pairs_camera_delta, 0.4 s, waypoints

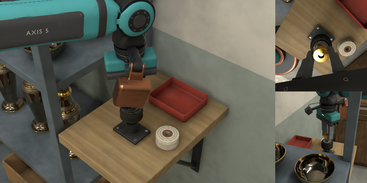R -16 11 906, 0 77 64, 98 -12 13, 33. Camera 708, -1 -77 -64

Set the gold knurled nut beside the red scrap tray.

position x=+0 y=-1 z=+0 rotation rx=-0.5 ry=-46.7 rz=-39.4 grip=-10
